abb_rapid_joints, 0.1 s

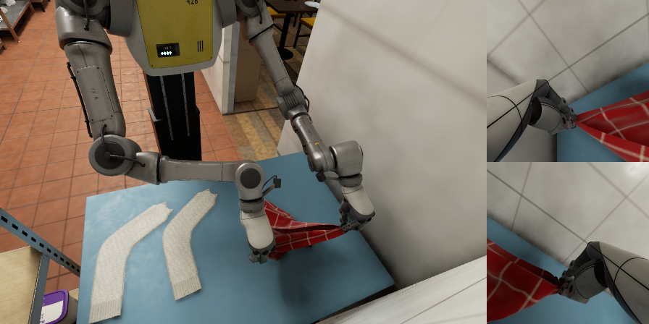R joints 48 15 -62 80 7 -79 82, 718 -9 997, 10 -2 -99, 97 -20 10, 0, tips 16 38 135, 25 52 135, 6 52 136, -11 51 132. L joints 32 24 -22 80 14 -62 29, 769 279 997, 10 0 -100, -100 -1 -10, 0, tips 18 -46 135, 26 -55 136, 7 -50 135, -11 -52 132. Torso joints 929. Base. Camera 872 -219 1642, -54 38 -75, 48 87 10
T_ROB_R: MoveAbsJ [48.0,15.4,-62.5,79.6,6.6,-79.4,82.0], vmax, fine, tool0;
T_ROB_R: g_MoveTo 0.0;
T_ROB_R: Set_thumb [16.4,37.7,135.0];
T_ROB_R: Set_index [24.8,52.3,135.1];
T_ROB_R: Set_middle [6.4,52.3,135.8];
T_ROB_R: Set_ring [-11.2,51.2,131.6];
T_ROB_L: MoveAbsJ [31.9,23.8,-22.0,80.2,14.3,-62.3,28.7], vmax, fine, tool0;
T_ROB_L: g_MoveTo 0.0;
T_ROB_L: Set_thumb [17.8,-46.3,135.0];
T_ROB_L: Set_index [25.9,-55.2,136.1];
T_ROB_L: Set_middle [7.0,-49.9,135.2];
T_ROB_L: Set_ring [-11.0,-51.8,131.7];
Set_torso [929.0];
Set_base [0.0,0.0,0.0];

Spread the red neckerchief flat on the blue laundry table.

T_ROB_R: MoveAbsJ [50.6,19.3,-62.1,86.0,8.8,-77.3,75.7], vmax, fine, tool0;
T_ROB_R: Set_thumb [18.3,56.5,128.5];
T_ROB_R: Set_index [22.0,41.9,131.2];
T_ROB_R: Set_middle [5.9,46.3,132.8];
T_ROB_R: Set_ring [-11.2,51.1,131.6];
T_ROB_L: MoveAbsJ [33.0,26.0,-20.6,85.0,14.8,-64.9,29.2], vmax, fine, tool0;
T_ROB_L: Set_thumb [20.1,-63.6,127.8];
T_ROB_L: Set_index [22.4,-43.3,131.4];
T_ROB_L: Set_middle [6.5,-46.3,133.3];
Set_base [0.0,-0.1,0.0];
